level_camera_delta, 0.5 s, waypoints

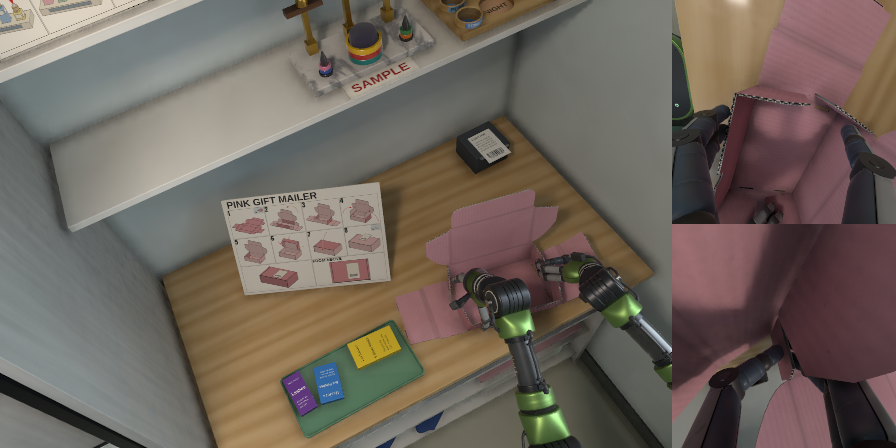R 360 1363 727, -57 63 53, -79 -24 -56, 0, tips 0 -8 144, 12 7 146, -12 7 146. L 158 1331 614, -7 99 13, -47 -14 87, 123, tips 0 74 146, 12 -66 147, -12 -68 146. Base. Camera 1411, -12 83 55, 99 14 0

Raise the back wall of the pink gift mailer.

R502508494511500503500t500514493i500488494m500489495 L497498498503492501502t500499501i500494500m500495500 B500500500
